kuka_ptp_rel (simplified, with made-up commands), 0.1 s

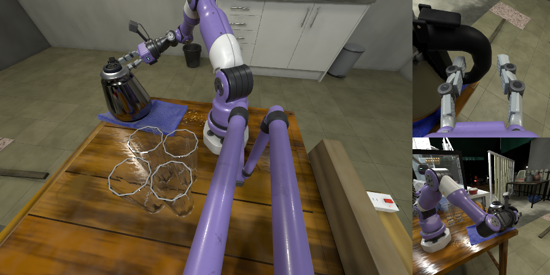R joints 57 49 87 -71 8 -61, 413 -185 135, 85 41 -33, 50 -83 25, 40. Camera 12 325 400, 10 -62 -78, -99 -16 0

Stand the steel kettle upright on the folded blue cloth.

PTP_REL {A1 0.23, A2 -3.73, A3 2.31, A4 2.76, A5 1.65, A6 0.64}
